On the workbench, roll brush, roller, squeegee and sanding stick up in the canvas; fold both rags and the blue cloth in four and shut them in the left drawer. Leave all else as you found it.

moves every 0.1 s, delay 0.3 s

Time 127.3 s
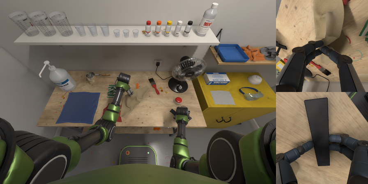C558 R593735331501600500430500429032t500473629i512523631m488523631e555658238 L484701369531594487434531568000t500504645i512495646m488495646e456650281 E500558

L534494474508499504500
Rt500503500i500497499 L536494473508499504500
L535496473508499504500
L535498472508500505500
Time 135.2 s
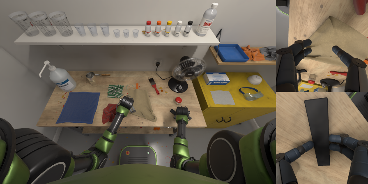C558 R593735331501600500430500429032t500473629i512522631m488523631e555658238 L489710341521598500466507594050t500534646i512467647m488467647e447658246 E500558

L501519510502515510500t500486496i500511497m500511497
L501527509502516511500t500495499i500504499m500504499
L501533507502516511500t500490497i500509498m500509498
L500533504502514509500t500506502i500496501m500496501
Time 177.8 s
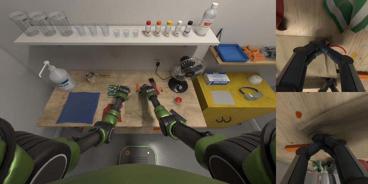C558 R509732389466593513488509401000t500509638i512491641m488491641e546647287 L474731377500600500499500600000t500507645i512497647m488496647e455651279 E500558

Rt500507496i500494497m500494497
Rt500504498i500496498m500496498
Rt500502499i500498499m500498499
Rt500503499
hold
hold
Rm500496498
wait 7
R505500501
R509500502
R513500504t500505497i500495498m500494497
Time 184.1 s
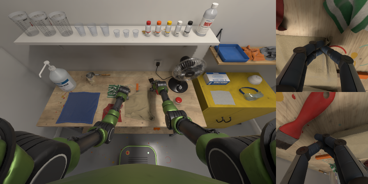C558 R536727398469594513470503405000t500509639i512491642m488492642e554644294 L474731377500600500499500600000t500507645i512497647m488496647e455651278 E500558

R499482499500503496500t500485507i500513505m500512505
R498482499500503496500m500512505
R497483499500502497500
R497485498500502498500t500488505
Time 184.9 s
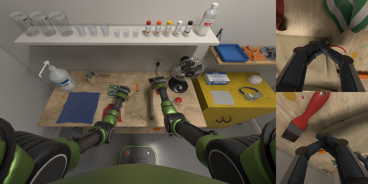C558 R537716399476596514465505407000t500507640i512495643m488495644e553646290 L474731377500600500499500600000t500507645i512497647m488496647e455651278 E500558

Rt500487505m500510505
hold
Ri500511505
Rt500488504m500511505
Rt500487504
Ri500512506m500512506
Rt500489504i500512506m500512506
Rm500512506
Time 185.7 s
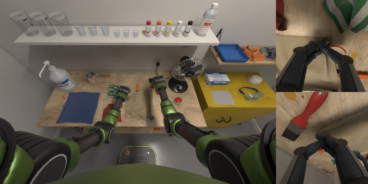C558 R536715398477597513464504407000t500505638i512493643m488494643e552647290 L474731377500600500499500600000t500507645i512497647m488496647e455651278 E500558

hold
Rt500490503
hold
Rt500490503
Rt500491503i500512506m500512506
Rt500491502
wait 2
R499499499500503500500t500491502i500515507m500515507
R497499499500506499500t500481504i500522508m500522508
R495499498500509499500t500470504i500535508m500535508
R494500498499511499500t500465503i500541508m500541508
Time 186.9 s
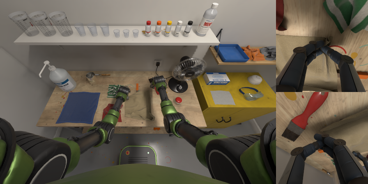C558 R536715398477597513464504407000t500502637i512490642m488490642e552647290 L474731377500600500499500600000t500507645i512497647m488496647e455651278 E500558

R494500497499513499500t500466505
R494501498499514499500t500468506
R494501498499514499500t500488502i500517502m500517502
R495501498499514499500t500497502m500506500
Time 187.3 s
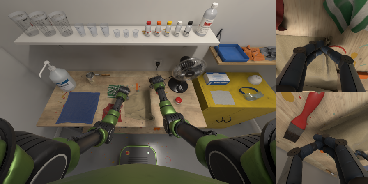C558 R535715398479597515456504410000t500498634i512490638m488490638e551647290 L474731377500600500499500600000t500507645i512497647m488496647e455651278 E500558

R495502498498513499500t500500503i500502499m500502499
R495502498498513499500t500502502
R495502498499514499500t500502502i500500499m500499499
R496503497499514499500i500499499m500499499
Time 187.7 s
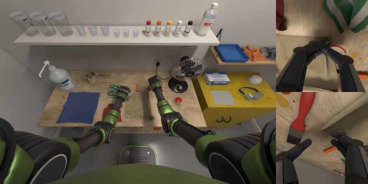C558 R533715398483597517441504419046t500466641i512530649m488530649e548646290 L474731377500600500499500600000t500507645i512497647m488496647e455651278 E500558

R496504498499514499500t500501501
R497504499499513499500t500501501m500500499
R497503499499513499500i500500499
R498504498498513499500t500501501
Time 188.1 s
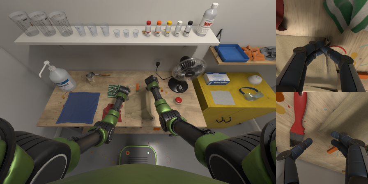C558 R531716397487598517429503430044t500468644i512530648m488530648e546644293 L474731377500600500499500600000t500507645i512497647m488496647e455651278 E500558

R498504499498513499500
R499506499499512499500t500501501m500500499
R499510499499509500500
R500515498
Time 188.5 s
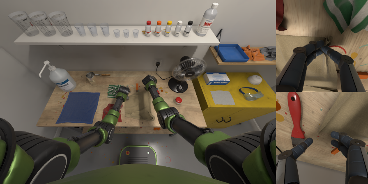C558 R531718397491598518418503442043t500469645i512529647m488529647e543642296 L474731377500600500499500600000t500507645i512497647m488496647e455651278 E500558

R500518499
R500519499
R500518499
R500515499
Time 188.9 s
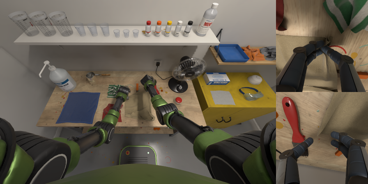C558 R530722397493598517412502452042t500470645i512529647m488529646e541638300 L474731377500600500499500600000t500507645i512497647m488496647e455651278 E500558

R500511498
R500507498
R500504498
hold
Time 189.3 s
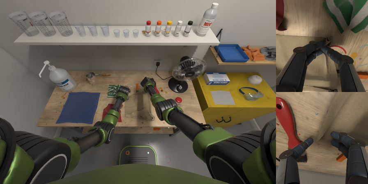C558 R530728397493598517412502452042t500470646i512529647m488529646e540634305 L474731377500600500499500600000t500507645i512497647m488496647e455651278 E500558

hold
hold
R500499498t500504500i500496500m500496500
R499499498t500505500i500495500m500495500
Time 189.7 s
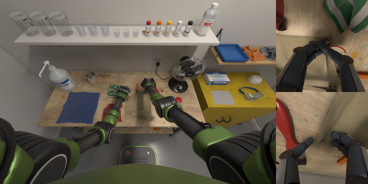C558 R530731397493598517412502452042t500470646i512529647m488529646e539632307 L474731377500600500499500600000t500507645i512497647m488496647e455651278 E500558

R498499497t500505500i500495500
R498499497t500505500i500495500m500495500
R498499496t500505500i500495500m500496500
R498499496t500505500i500495500m500496500
R498499496t500505500i500495500m500496500
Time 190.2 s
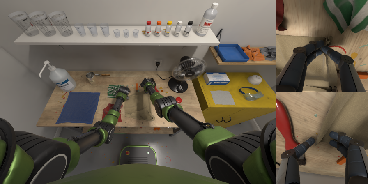C558 R530731397493598517412502452033t500474645i512525647m488525646e539632307 L474731377500600500499500600000t500507645i512497647m488497647e455651278 E500558

R498499497t500505500i500495500m500496500
R498498497t500505500i500495500m500496500
R498498497t500505500i500495500m500496500
Rt500505500i500495500m500496500
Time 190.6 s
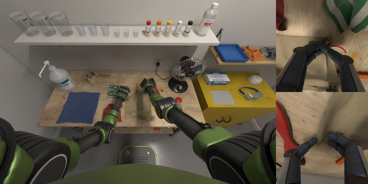C558 R529731396493598517412502452022t500480645i512520647m488520646e539633306 L474731377500600500499500600000t500507645i512497647m488496647e455651278 E500558

Rt500505500i500495500m500496500
Rt500505500i500495500m500496500
Rt500505500i500495500m500496500
Rt500505500i500495500m500495500
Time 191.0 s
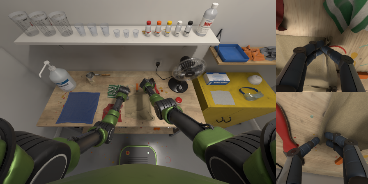C558 R528731396493598517412502452011t500486646i512514647m488516646e539634305 L474731377500600500499500600000t500507645i512497647m488496647e455651278 E500558

Rt500505500i500494500m500495500
Rt500505500i500494500m500495500
Rt500505500i500494500m500495500
Ri500493499m500495500
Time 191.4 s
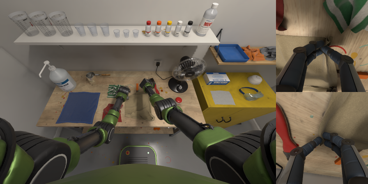C558 R528731396493598517412502452001t500492646i512509647m488511646e539634305 L474731377500600500499500600000t500507645i512497647m488496647e455651278 E500558

Rt500502499m500494500
Ri500496498m500493499
Rt500512495i500490496m500493497
Rt500524487i500481490m500485491
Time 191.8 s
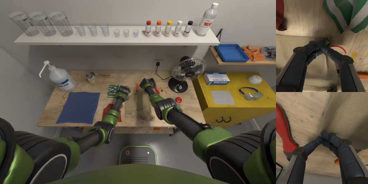C558 R528730396493598517412502452000t500494647i512507649m488507647e539634305 L474731377500600500499500600000t500507645i512497647m488497647e455651278 E500558

Rt500534477i500472484m500476485
Rt500535475i500470482m500474484
Rt500531477
Rt500524482i500477485m500480487 L499501498
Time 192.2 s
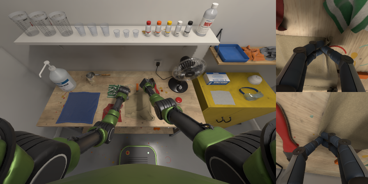C558 R528731396493598517412502452000t500496646i512506648m488505647e539634305 L474731377500600500499500600000t500507645i512497647m488497647e455651279 E500558

R501493498500498499500t500515490i500486492m500487493 L500495497501500500500
R502486496501496499500t500516488i500486491m500486492 L501487496502500500500
R504478492501494499500 L503476496504500500500
R506473487502492499500t500517487 L505469495506500500500
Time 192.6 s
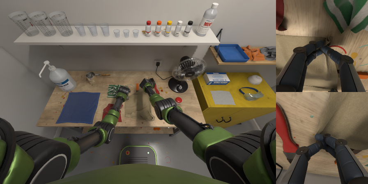C558 R528731396493598517412502452000t500510638i512492641m488495641e539634305 L474731377500600500499500600000t500507645i512497647m488496647e455651278 E500558

R508470483504489498500 L505467493508499499500
R509470480506485497500 L505467492509498498500
R510471478507484496500t500485507i500511505m500510505 L505470492509497498500
R511473477507483496500t500485506 L504473492508496498500
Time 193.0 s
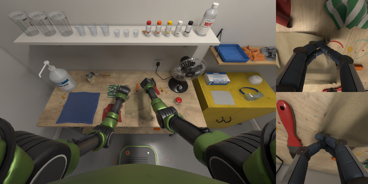C558 R530723393493598518416504445000t500510639i512493642m488495642e542641295 L476723376501600505499495600000t500507645i512497647m488496647e455653273 E500558

R512475476507484497500 L504476491508497498500
R512478476506485497500i500509504 L504478491507497497500t500469479
R511481477506487498500i500509504 L504481491507498498500
R510484479505489498500 L502484492506498498500
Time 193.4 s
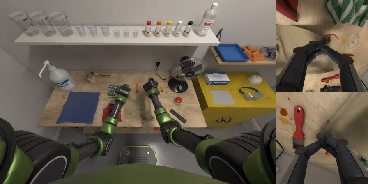C558 R533713386493597524429512431000t500506640i512495643m488497643e547651279 L477713374503599516495484599000t500507645i512497647m488496647e453656265 E500558

R508488483504492498500t500489504m500509504 L502488493504498499500
R506491487502494499500m500509505 L501492495503498499500
R503495492501497499500t500489504i500510505m500510505 L501496497
Ri500510505m500510505
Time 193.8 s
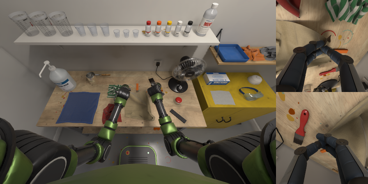C558 R537707379492595530440519422000t500505640i512495643m488496643e552656266 L478707372505597524492476597000t500507645i512497647m488496647e451657259 E500558

hold
Rt500489503
hold
Rm500511506
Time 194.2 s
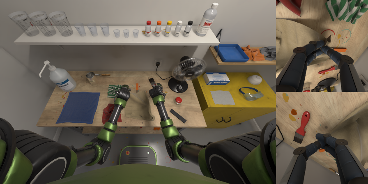C558 R538705376492595531444521420000t500504639i512494643m488495643e554657261 L479705371505596526490475596000t500507645i512497647m488496647e451657257 E500558

Rt500491503
hold
Ri500512506
Rt500491502 L501499499
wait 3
R499499500t500492502
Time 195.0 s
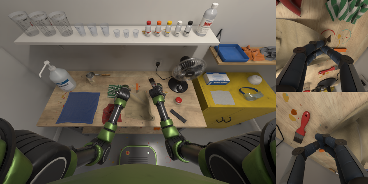C558 R538705376492595531444521420000t500503639i512492642m488493642e554657261 L478705371505596526490475596000t500507645i512497647m488496647e451657257 E500558

R495500502499498500500t500488503i500516507m500517507 L499501499500501499500
R490501505498496499500t500479504i500526508m500525508 L498502500
R483503509496493498500t500469504i500531508m500534508 L496504500499501498500
R478506511494491497500t500467504i500538508m500533508 L496505501498501497500
R476509512493489497500t500468505i500538510m500533510 L496506502498501496500
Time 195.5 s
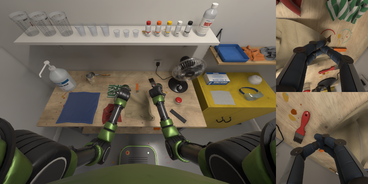C558 R538705377492595530444521420000t500501638i512491642m488492641e553657261 L479705371505596526490475596000t500507645i512497647m488496647e451657257 E500558

R477511512493489496500t500472505 L496506502498502496500
R478514511494489496500t500492501i500513501m500514501 L496506502498502497500
R480516510494489497500t500499502 L496506501498502497500
R481519509493489497500t500502502m500504499 L496506501499501497500
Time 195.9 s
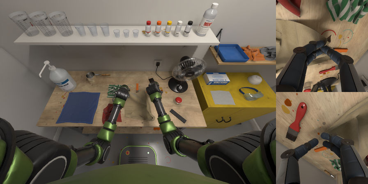C558 R531708380492597523453517413022t500476640i512515647m488515647e551655269 L478707371508597524491477597000t500507645i512497647m488496647e451657257 E500558

R482520509493488497500t500502502i500500499 L496506501499501496500
R483521508493488497500t500502502 L496506502499501496500
R484522507494489497500t500502501i500499499m500499499 L495506502498502497500
R486523506494491497500t500502501 L496506502498502497500
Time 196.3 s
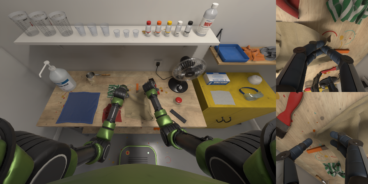C558 R524713384494599514466511407042t500468642i512528649m488528648e547652277 L476710372513597521492480598000t500507645i512497647m488497647e451657258 E500558

R488524505495492496500 L497505501498502497500
R491523503496494497500t500501501 L497505500
R493520501497495498500 L498504500499501498500
R496516500498497499500 L498502500
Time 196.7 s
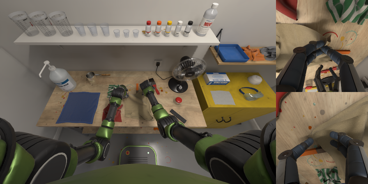C558 R518722387496600505479504402039t500471644i512527647m488527647e543647286 L475712373517597519493482598000t500507645i512497647m488497647e450657260 E500558

R497511500499498499500t500501501i500499499m500499500 L499501500
R499506499 L499500499500500499500
R500502499 L500500499
R500500499500499500500
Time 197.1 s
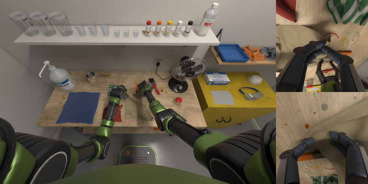C558 R515729388500600501486500401038t500472645i512527647m488527647e540642294 L474714373520596517494483598000t500507645i512497647m488497647e450657261 E500558

R500499499
hold
hold
R501500499
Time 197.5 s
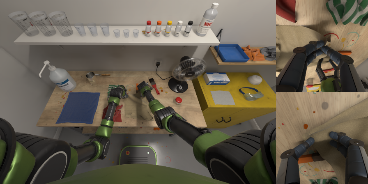C558 R515731388500600500486500401036t500472646i512526646m488526647e539641295 L474714373521596517494484598000t500507645i512497647m488497647e450657261 E500558

R501501499
hold
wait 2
R500501499
R500502499
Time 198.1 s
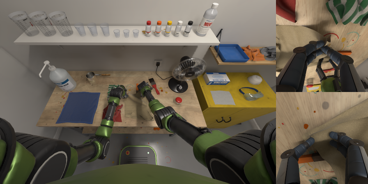C558 R515731388500600500487500401035t500473646i512526646m488526647e539641296 L474714373521596517494484598000t500507645i512497647m488497647e450657261 E500558

hold
R501502498
hold
hold
R501502499t500505500i500495500m500495500
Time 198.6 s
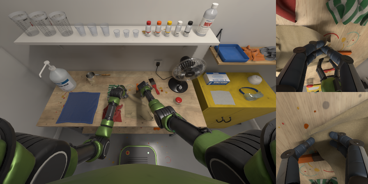C558 R515731389500600500487500401035t500473646i512526646m488526647e539641296 L474714374521596517494484598000t500507645i512497647m488496647e450657261 E500558

R501502500
R501502501t500505500m500495500
R501502501t500505500i500495500m500495500
R501502501t500505500m500495500
R501502500t500505500i500495500m500495500
R502502500t500505500i500495500m500495500
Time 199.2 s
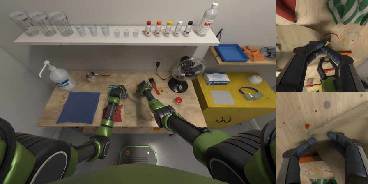C558 R515731389500600500487500401028t500477645i512522646m488522647e539640297 L474714374521596517494484598000t500507645i512497647m488496647e450657261 E500558

R502502501t500504500m500495500
R502501501t500504500i500496500m500495500
R501501501t500504500i500496500m500496500
R501501501t500504500i500496500m500496500
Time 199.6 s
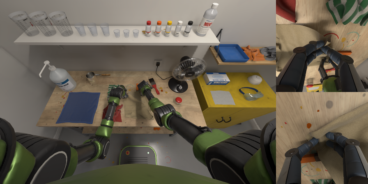C558 R515732390500600500487500401016t500483645i512516646m488516646e539639299 L474714374521596517494484598000t500507645i512497647m488496647e450657261 E500558

R501501501t500504500i500496500m500496500
Rt500504500i500496500m500496500
Rt500504500i500496500m500496500
Ri500496500m500496500
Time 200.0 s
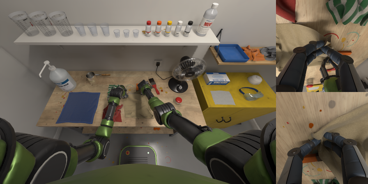C558 R515732392500600500487500401006t500488645i512512646m488511646e538637300 L474714373521596517494484598000t500507645i512497647m488496647e450657261 E500558

Rt500504500i500496500m500496500
Ri500495500m500495500
Rt500504500i500495500m500495500
Rt500499500i500494500m500497500
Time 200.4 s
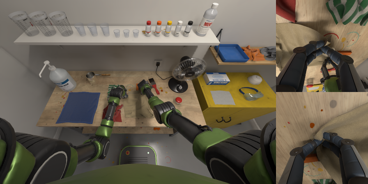C558 R515732392500600500487500401000t500493645i512508646m488507646e538637301 L474714373521596517494484598000t500507645i512497647m488496647e450657261 E500558

Rt500506497i500495497m500494497
Rt500519490i500485492m500484492
Rt500530481i500477486m500476486
Rt500532478i500474485m500473484
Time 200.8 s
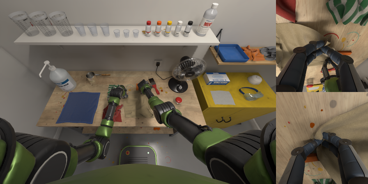C558 R515731392500600500487500401000t500492646i512505648m488505648e538637301 L474714374521596517494484598000t500507645i512497647m488496647e450657261 E500558

hold
hold
hold
R503495496501501500500 L501498499500500501500
R505488494503500500500 L503496499501500503500
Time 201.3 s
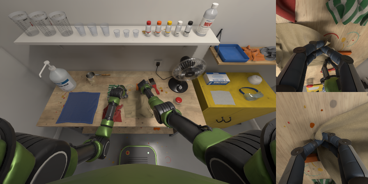C558 R515732392500600500487500401000t500495645i512504646m488505647e538637301 L474714374521596517494484598000t500507645i512497647m488496647e450657261 E500558

R508478490505500500500 L505493498502499505500
R510471486506500500500 L506492496503499506500
R512468483507500500500 L507490495504498505500
R513468482508500501500 L507489494505498504500
R514470481509500501500 L508488494505498503500
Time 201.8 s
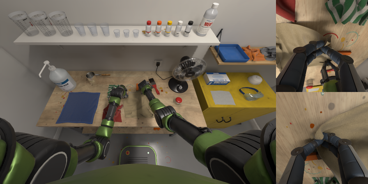C558 R516728390500600503487503401000t500495645i512504646m488505647e541642294 L475713373518597518494483598000t500507645i512497647m488496647e450657260 E500558

R514471480510500502500 L508488493505498503500
R515473479510500502500 L508488492504498503500
R516474478509499502500 L508488490504498503500
R516475476509499501500 L508486489505498502500
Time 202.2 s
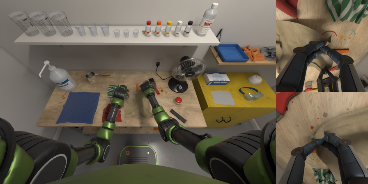C558 R520717385499599512487512402000t500495645i512504646m488505647e546651280 L477710372512596524493477597000t500507645i512497647m488496647e450657258 E500558

R516476476509500501500 L508486489505498502500
R515479477508500501500 L507486489504499502500
R514482481507500501500 L506488490503499502500
R511487485505500501500 L505491492502499501500
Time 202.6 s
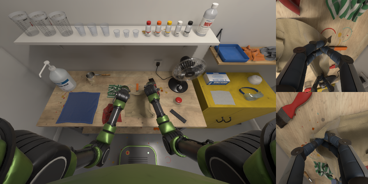C558 R526708378497597524487523404000t500495645i512504646m488505647e551656265 L479706369508595529492472596000t500507645i512497647m488496647e450658254 E500558

R508491489504500501500 L503494494502499501500
R505495493 L502496496
R502497496
hold
